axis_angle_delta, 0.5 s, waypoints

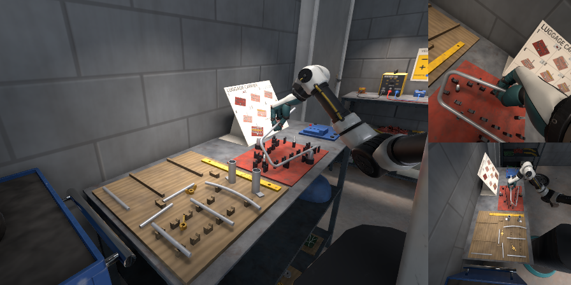R 573 -396 135, -2 11 -99, 99 16 0, 0, tips 17 48 121, 22 55 126, 6 43 121, -10 43 56, -22 42 51. Base. Camera 65 292 393, 75 -56 -36, -60 -80 -2

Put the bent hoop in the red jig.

position: 5.1 0.3 -6.8; rotation: 0.78 0.15 0.61 9.4; thumb: 0.1 2.0 -1.1; index: -0.2 -1.8 -0.8; middle: -0.2 -0.6 -0.4; ring: -0.1 -0.1 0.0; little: 0.1 -0.1 0.0
base: 0.0 0.0 0.0
